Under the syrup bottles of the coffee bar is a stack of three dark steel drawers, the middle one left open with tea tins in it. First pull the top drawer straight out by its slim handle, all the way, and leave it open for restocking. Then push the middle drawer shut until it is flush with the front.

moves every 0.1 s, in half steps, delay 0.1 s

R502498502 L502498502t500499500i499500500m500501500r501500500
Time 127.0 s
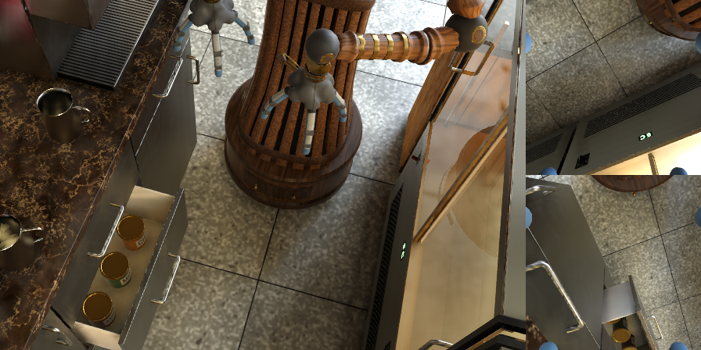C561 R479825542502600498515498401195t500390679i609500679m500609679r391500679e447772641 L543828482497600500498500600195t500610679i610500679m500390679r390500679e643772514

R504502492498500502500t500506500i494500500m500494500r506500500 L494492494500498502500t500494500i494500500m500506500r506500500
R509506476494502508500t500512500i489500500m500489500r511500500 L480480482502498506500t500488500i488500500m500512500r512500500
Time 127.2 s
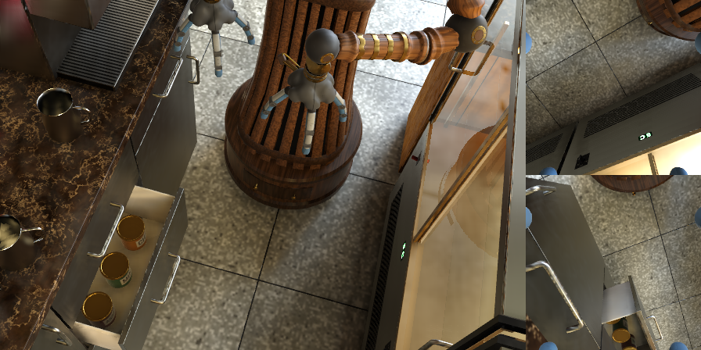C561 R479826541502600498515498401195t500392679i608500679m500608679r392500679e447772641 L543827481496600500497500600195t500608679i608500679m500392679r392500679e643772514

R511510456490504512500t500511500i489500500m500489500r511500500 L463464467506496510500t500489500i488500500m500512500r512500500
R513512438488506516500t500509500i489500500m500489500r511500500 L447450455508492514500t500491500i489500500m500511500r511500500
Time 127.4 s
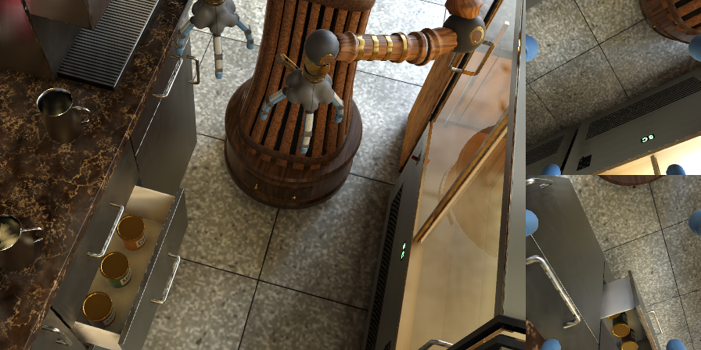C561 R480827536498600494514495401178t500401679i599500679m500599679r401500679e448775637 L538823477493600502496498600178t500599679i599500679m500401679r401500679e639772512

R516514428486506520500t500506500i489500500m500489500r511500500 L439446449508490518500t500494500i489500500m500511500r511500500e459484461
R514512424485506522500t500505500i489500500m500489500r511500500 L437444446508490520500t500495500i489500500m500511500r511500500e465480457
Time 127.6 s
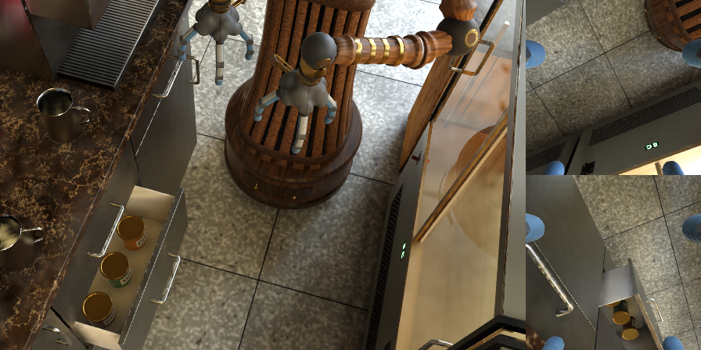C561 R480828530492599491512492401171t500404679i595500679m500595679r405500679e450776634 L533819473489599505493495600170t500595679i594500679m500406679r406500679e637772510

R512510424484506520500t500505500i489500500m500489500r511500500 L437440446507490522500t500495500i489500500m500511500r511500500e465478459
R510508424484504520500t500507500i489500500m500489500r511500500 L437440448507488522500t500493500i489500500m500511500r511500500e465478461
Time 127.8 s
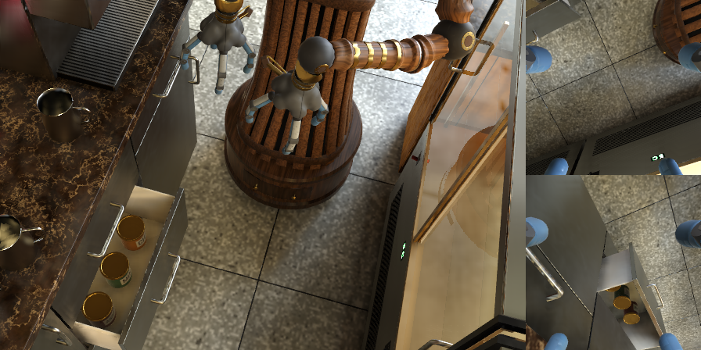C561 R481830519483597485510487401158t500408679i586500679m500586679r414500679e455781624 L524811466479598508489489599157t500591679i586500679m500414679r414500679e630768502

R506506424484504520500t500508500i489500500m500489500r511500500 L437440448507486522500t500492500i489500500m500511500r511500500e467478463
R504504422484504520500t500508500i489500500m500489500r511500500 L435442450507486524500t500491500i489500500m500511500r511500500e469478467
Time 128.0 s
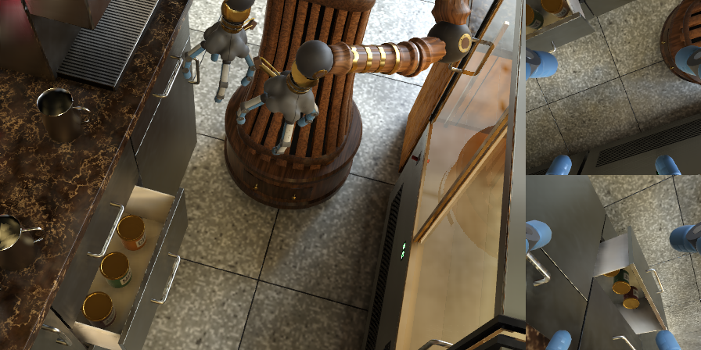C561 R482831513477596481510483402150t500412679i581500679m500581679r419500679e457783621 L518806461474596510486486598149t500588679i581500679m500419679r419500679e628766500

R500504420484504518500t500508500i489500500m500489500r511500500 L435442450507486526500t500491500i488500500m500512500r512500500
R500502420484504518500t500509500i489500500m500489500r511500500e545518451 L437442450507486526500t500491500i488500500m500512500r512500500
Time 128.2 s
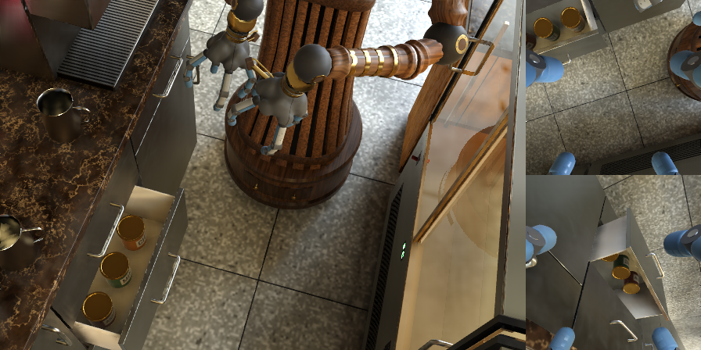C561 R481831501469592476510478403135t500418679i573500679m500573679r427500679e464787613 L508798454463592512482480596134t500581679i573500679m500428679r427500679e622762494

R498500420484504520500t500509500i488500500m500488500r512500500e547516451 L437442450507484526500t500491500i488500500m500512500r512500500
R498500420484504520500t500509500i488500500m500488500r512500500 L435440450509484526500t500491500i488500500m500512500r512500500
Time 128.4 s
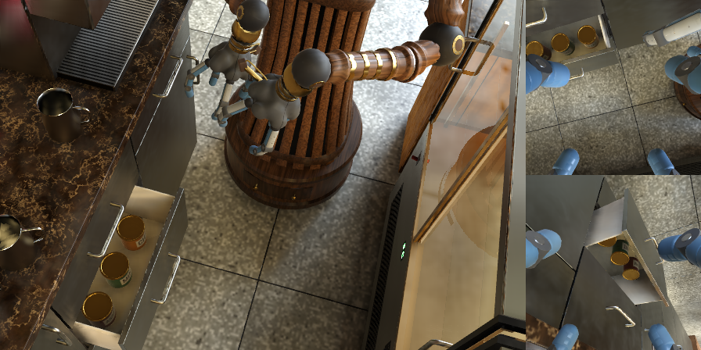C561 R481831494464589473510475404126t500423679i568500679m500568679r432500679e466788610 L503793450456589513479476595124t500577679i567500679m500433679r433500679e620761493

R494500420484504518500t500509500i488500500m500488500r512500500 L435442452509484528500t500490500i488500500m500512500r512500500
R492498418482502518500t500511500i487500500m500487500r513500500 L435442452507484530500t500488500i488500500m500512500r512500500
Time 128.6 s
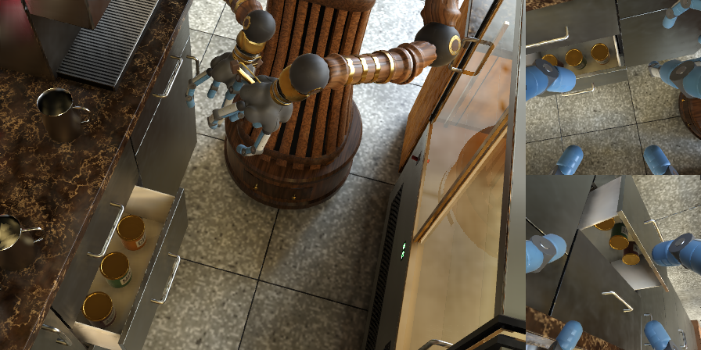C561 R480832482456584468510469405110t500430679i559500679m500559679r441500679e477790602 L493785443445582514476468592108t500569679i558500679m500442679r442500679e614758489

R492496418482502520500t500512500i487500500m500487500r513500500 L435442452507484530500t500488500i487500500m500513500r513500500
R492494420482502520500t500512500i487500500m500487500r513500500 L435442454509482530500t500488500i487500500m500513500r513500500e470486485
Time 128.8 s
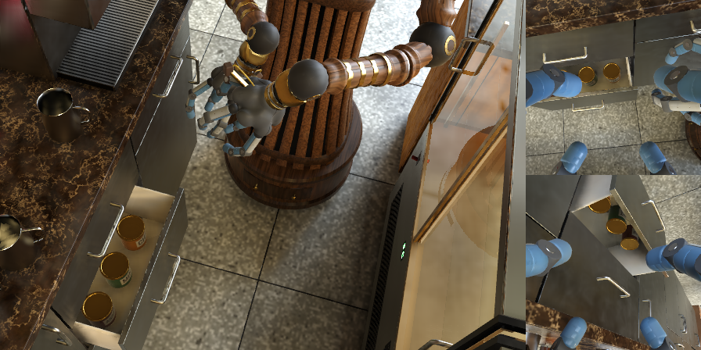C561 R478831475452580464511465407099t500435679i554500679m500554679r446500679e480791600 L487780439438577514475464590096t500563679i553500679m500447679r447500679e613757488

R490494418482500520500t500513500i487500500m500487500r513500500 L433442456509482532500t500487500i487500500m500513500r513500500e470486487
R486494418482500520500t500513499i487500499m500487499r513500499 L433442454507484532500t500487500i487500500m500513500r513500500
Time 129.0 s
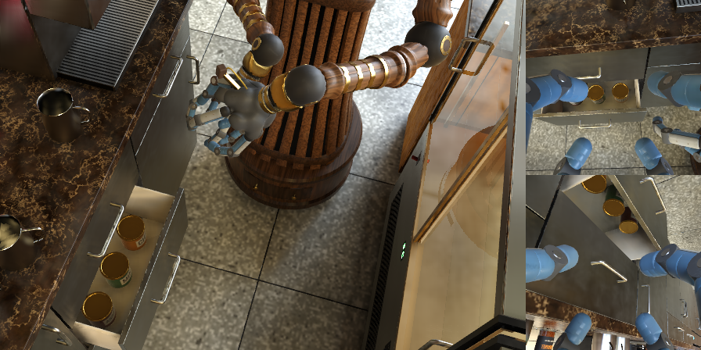C561 R477831463445573459514460409080t500445679i544500679m500544679r456500679e493792593 L477772433427567513473455585077t500554679i543500679m500457679r457500679e607754486

R486494418482502520500t500513499i487500499m500487499r513500499 L433444456507484532500t500487500i487500500m500513500r513500500
R484494418480500520500t500513500i487500500m500487500r513500500 L431446456507484534500t500487500i494500500m500506500r506500500
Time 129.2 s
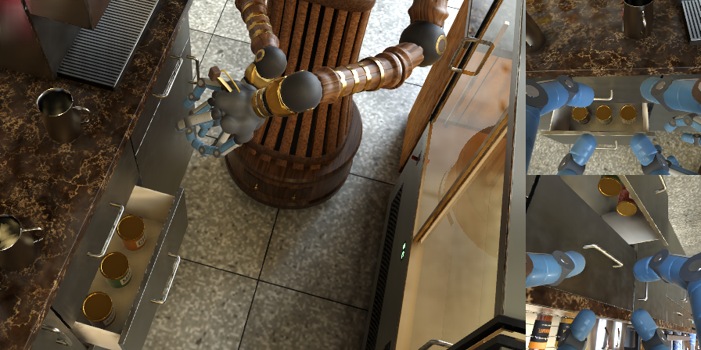C561 R475830456441568457515457411067t500451679i538500679m500538679r462500679e498791591 L471767429421561511474451583065t500547679i538500679m500462679r462500679e605753485

R484492418480498520500t500512500i488500500m500488500r512500500 L431444456505486534500t500487499i493500499m500506499r506500499
R482494420477498521500t500511500i488500500m500488500r512500500e567482448 L431444458505486534500t500493499i497500499m500503499r503500499
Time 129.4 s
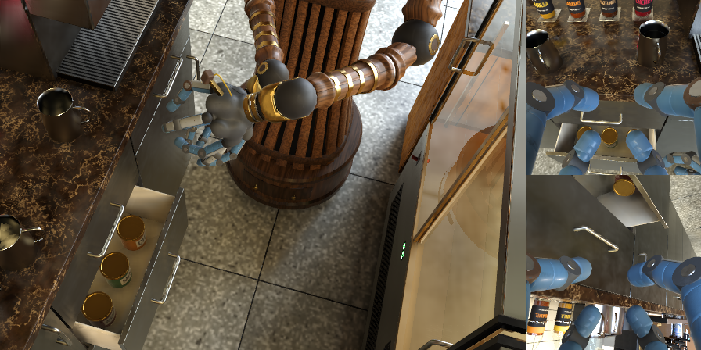C561 R473830447436561453518452414052t500459679i531500679m500531679r469500679e506790586 L463761424414550509476445580052t500539679i533500679m500467679r467500679e600752485

R486496432477498521500t500512500i488500500m500488500r512500500e553484453 L435450462505486532500t500493497i484500494m500516494r516500494
R491498450480498518500t500512500i494500500m500494500r506500500 L445458467503488528500t500498500i498500500m500502500r502500500
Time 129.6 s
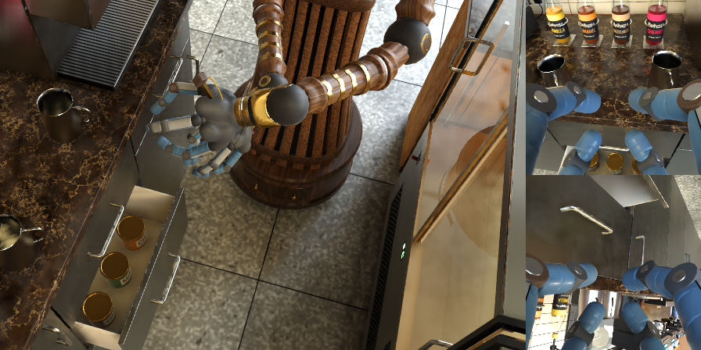C561 R471829436431549448523447419035t500468679i523500679m500523679r477500679e516788577 L453753418407537506481439577042t500533678i528500678m500472678r472500678e593750485

R493500468484496514500t500512500i495500499m500495499r505500499 L459466475501492524500t500497501i501500501
R496500484488496510500t500504500i497500499m500497499r503500499 L470476485500494516500
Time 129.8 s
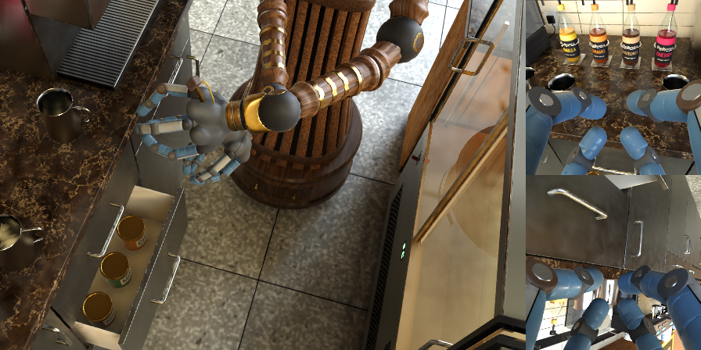C561 R470829432429544445526444421026t500474679i520500679m500520679r480500679e517787576 L449750415405530504483437576037t500532678i524500677m500475677r475500677e590750485

R498500496492498506500t500507495i485500492m500485492r515500492 L482486494500494510500t500496499i495500498m500505498r505500498
Rt500503500i499500500m500499500r501500500 Lt500498500i501500500m500499500r499500500
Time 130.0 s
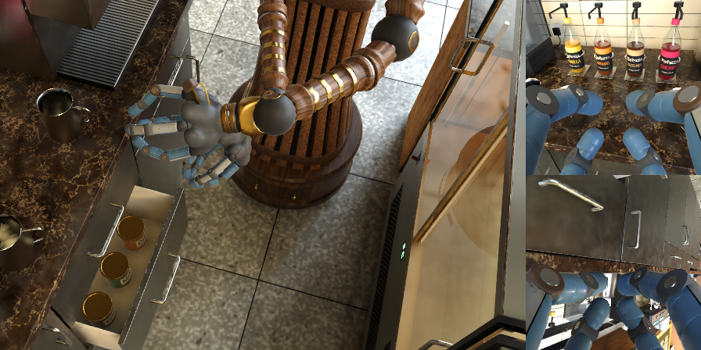C561 R470829430428540443528442424020t500478679i518500679m500518679r482500679e518787575 L446747414403526503485436575039t500530679i528500679m500472679r472500679e587749485

Rt500504498i495500497m500495497r505500497 L502496502t500499500
Rt500512494i484500490m500484490r516500490
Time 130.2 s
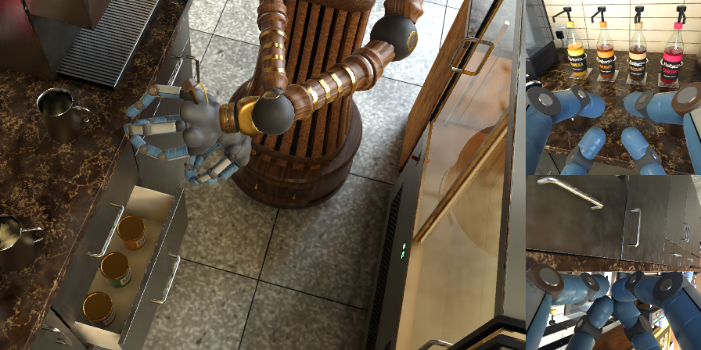C561 R470829430428539442529441424013t500481678i514500677m500514677r486500677e517787575 L446747413403524502485436575036t500529679i527500678m500473678r473500678e587749485

Rt500500501i504500502m500504502r496500502 Lr498500501
Rt500500501i498501499m500498499r502501499
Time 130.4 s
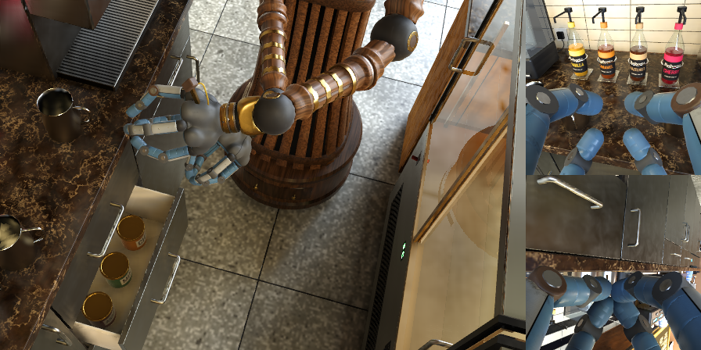C561 R470829430428539442529441424005t500486675i510499674m500510675r490499674e517787575 L446747413403524502485436575038t500529679i528500678m500472678r472500678e587749485

Rt500497502i503501502m500502502r497501502 L500498504
R500496504t500499502i505501503m500504503r495501503 L500496506
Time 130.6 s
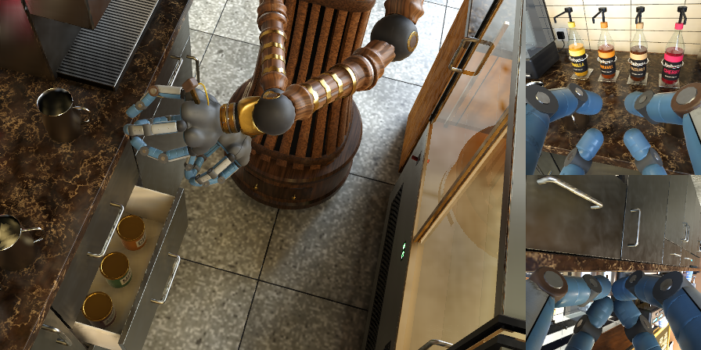C561 R470829430428539442529441424010t500483677i512499676m500513676r488499676e517787575 L446747413403524502485436575038t500529679i528500678m500471678r471500679e587749485

Rt500503498i496501498m500495497r504501498
Rt500512494i484500491m500483490r516500491 L502498506
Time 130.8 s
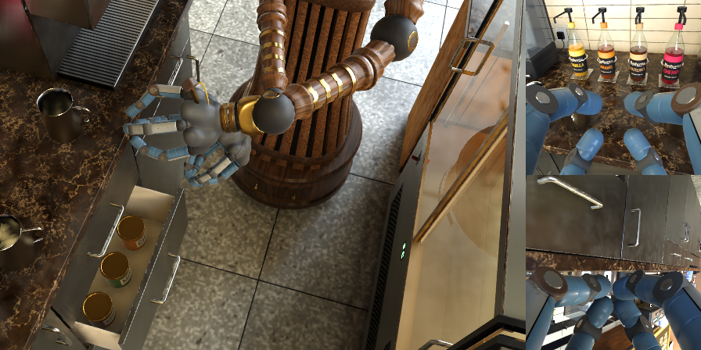C561 R470829430428539442529441424012t500483678i514500677m500514678r486500677e517787575 L446747414403524501485436575038t500529679i529500678m500471678r471500679e587749485

Rt500500501i503500501m500503501r497500501
hold
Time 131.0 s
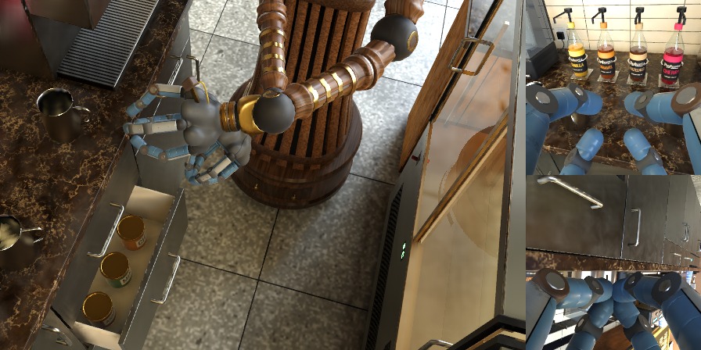C561 R470829431428539442529441424004t500487676i510499675m500510675r490499675e517787575 L446747414403524501485436575038t500529679i529500678m500471678r471500679e587750485

hold
R500504504 L500504502
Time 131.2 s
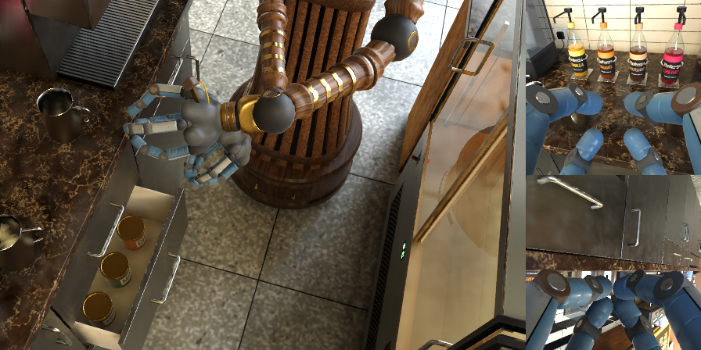C561 R470829430428539442529441424013t500484679i516500678m500516678r484500678e517787575 L446747414403524501485436575038t500529679i529500678m500471678r471500679e587750486

R500512504e504512494 L500512502e496504492
R500522502e504526494 L500522504e498518492
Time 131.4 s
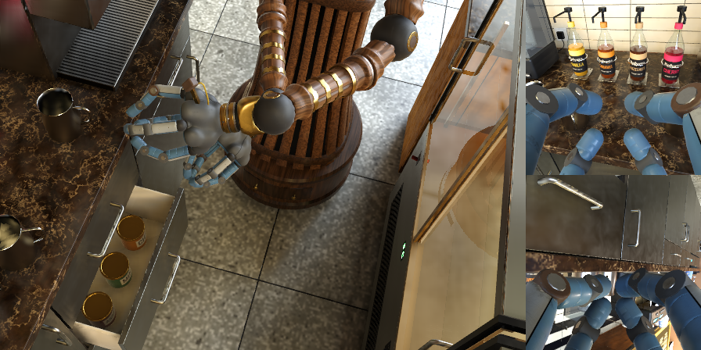C561 R470830431428539442529441424014t500483679i517500678m500517679r483500678e517788575 L446748414403524502485436575038t500529679i529500678m500471678r471500679e587750485

R500530502e504534492 L502532504e496528494
R500538502e506534492 L502538502e494532498
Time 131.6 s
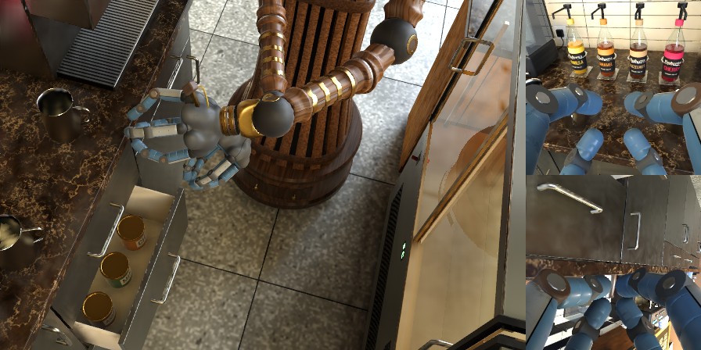C561 R470833431428539442529441424014t500483679i517500678m500517679r483500678e517790575 L446751414403524501485436575038t500529679i529500678m500471678r471500679e588752485

R500548502e506536492 L502546502e492536500
R502548502e504538492 L500548504e492538500
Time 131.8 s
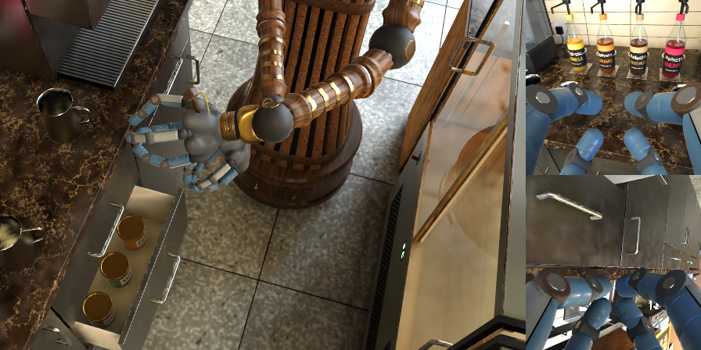C561 R470839431428539442529441424014t500483679i517500678m500517679r483500678e517796575 L446758414403524502485436575038t500529679i529500678m500471678r471500679e587759485

R500540504e504538494 L500542504e494536498
R500538504e504538494 L500536504e494534496
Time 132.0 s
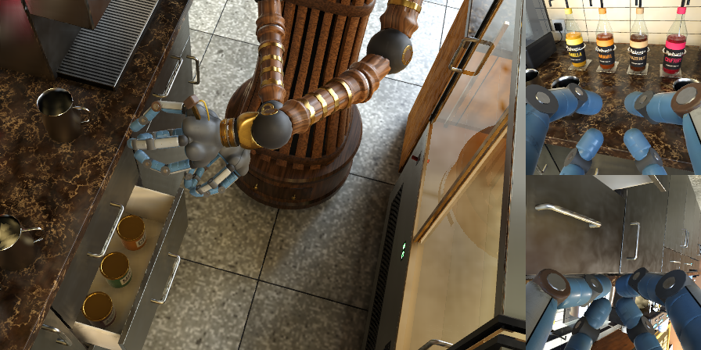C561 R470844431428539442529441424014t500483679i517500678m500517679r483500678e517801575 L446763414403524502485436575038t500529679i529500678m500471678r471500679e587764486

R500538502e504538492 L502536504e494534496
R500538502e504538492 L502538504e494534498
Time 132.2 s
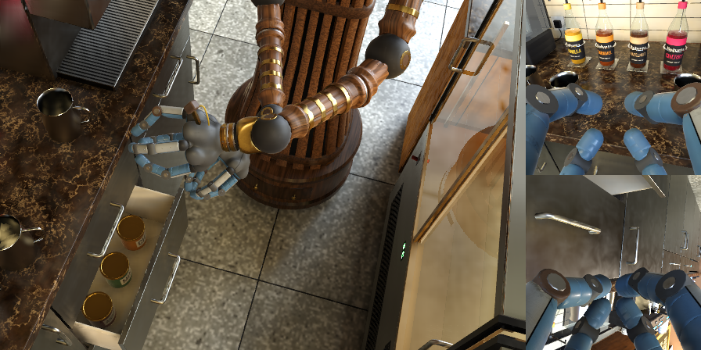C561 R470849431428539442529441424014t500483679i517500678m500517679r483500678e517805575 L446767414403524502485436575038t500529679i529500678m500471678r471500679e587768485

R502536502e504536494 L500536504e494534496
R502536502e504538494 L500534504e494532496
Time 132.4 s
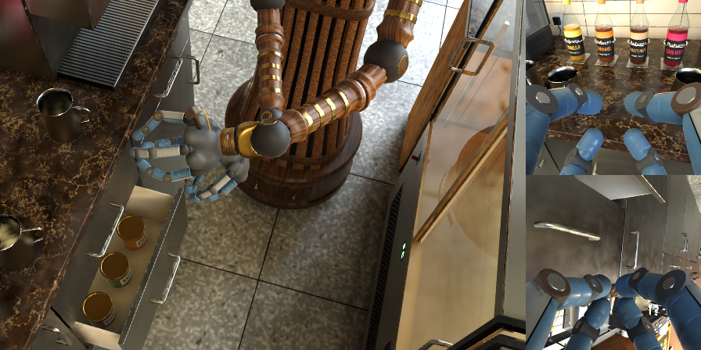C561 R470852431428539442529441424014t500483679i517500678m500517679r483500678e517807575 L446770414403524502485436575038t500529679i529500678m500471678r471500679e587770486

R500538502e504538494 L502538504e494534496
R500536502e504538494 L502538502e494534496
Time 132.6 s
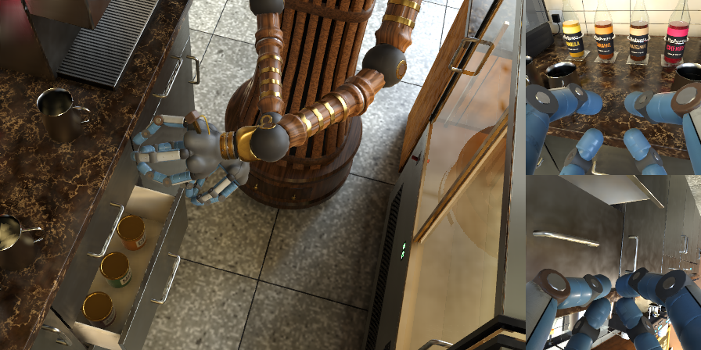C561 R470858431428539442529441424014t500483679i517500678m500517679r483500678e517814575 L446776414403524502485436575038t500529679i529500678m500471678r471500679e587777485

R500538502e504538494 L500538502e494534498
R500538502e504538494 L500536504e494534496
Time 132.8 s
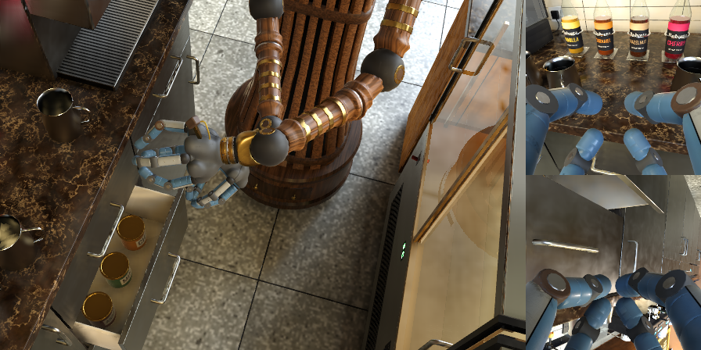C561 R470861431428539442529441424014t500483679i517500678m500517679r483500678e517816575 L446779414403524502485436575038t500529679i529500678m500471678r471500679e587779485

R500538502e504538494 L500538504e494536498
R500538502e506538494 L502540502e494536498
